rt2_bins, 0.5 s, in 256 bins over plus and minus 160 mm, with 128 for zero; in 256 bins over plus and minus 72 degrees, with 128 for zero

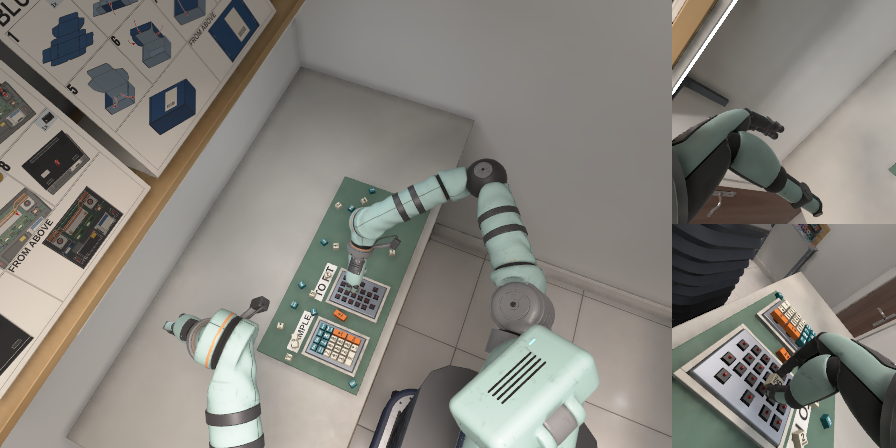R 417 -255 908, 0 0 -100, 1 100 0, 5, tips 13 27 105, 13 52 105, 6 37 58. L 567 70 1302, 0 0 -100, -100 0 0, 81, tips 13 10 103, 18 -89 104, 3 -90 105. Base. Camera 262 160 2113, 20 -41 -89, -92 -40 -3

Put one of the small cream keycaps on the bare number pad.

0 128 126 118 129 129 130 231 128 125 128 128 132 128 128 128 128 128 128 128 128 128 128 0 128 128 128 128 128 128 128 128 128 128 128 128
